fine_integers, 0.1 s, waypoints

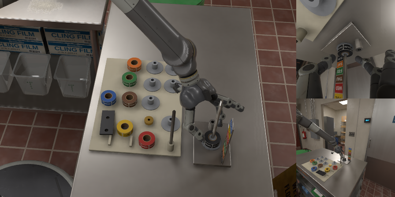R 719 -301 74, 20 -52 -83, 96 28 5, 58, tips 0 -42 176, 30 117 163, 0 40 178, -30 117 163. Base. Camera 233 -884 1137, 26 57 -78, 91 -41 1
71944,-30096,7389,15831,20744,-4206,5850,0,-4215,17585,3034,11748,16324,0,3964,17815,-3034,11713,16319,0,0,0

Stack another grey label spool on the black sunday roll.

70985,-25766,8946,15859,20749,-4244,5414,0,-3815,17585,3034,12448,15724,0,3564,17815,-3034,12513,15719,2,0,-3
